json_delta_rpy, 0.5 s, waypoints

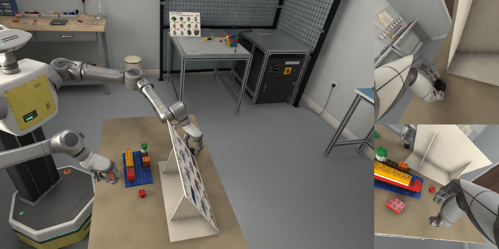R 638 -161 104, 1 0 -100, 95 30 1, 43, tips 14 21 134, 25 80 135, 7 81 135, -11 43 71. L 872 247 27, 0 0 -100, -99 11 0, 34, tips 14 -25 134, 25 -76 135, 7 -75 135, -11 -43 71. Base. Camera 1134 -664 884, -25 76 -59, 93 36 7

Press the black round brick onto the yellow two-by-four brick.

{"right": {"position": {"x": 0.1, "y": 0.0, "z": -0.1}, "grip": 0.41, "thumb": {"thumb_x": -0.1, "thumb_y": -0.3, "thumb_z": -0.5}, "index": {"index_x": 0.4, "index_y": 0.6, "index_z": 0.0}, "middle": {"middle_x": 0.0, "middle_y": -0.1, "middle_z": 0.0}, "ring": {"ring_x": 0.0, "ring_y": 0.2, "ring_z": -0.3}}, "left": {"position": {"x": 0.0, "y": -0.6, "z": -4.6}, "rotation": {"roll": 0.0, "pitch": -0.1, "yaw": 0.1}, "grip": 0.25, "thumb": {"thumb_x": 0.3, "thumb_y": -0.9, "thumb_z": 0.1}, "index": {"index_x": 0.0, "index_y": 7.9, "index_z": 0.0}, "middle": {"middle_x": -1.0, "middle_y": 4.0, "middle_z": 0.1}, "ring": {"ring_x": 0.0, "ring_y": 0.1, "ring_z": 0.0}}}
